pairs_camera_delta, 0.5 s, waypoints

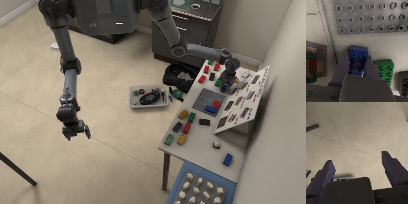R -392 183 1228, 1 62 79, -100 8 -5, 94. L 481 -93 1557, 1 62 79, -73 -53 43, 30. Base. Camera 1193, -1 -62 -79

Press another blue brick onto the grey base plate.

R: position x=+0 y=+0 z=+0 | L: position x=-15 y=-4 z=-43 rotation rx=-0.2 ry=-2.1 rz=-3.3 grip=-30 | base forward=+0 left=+0 turn_left=+0.0
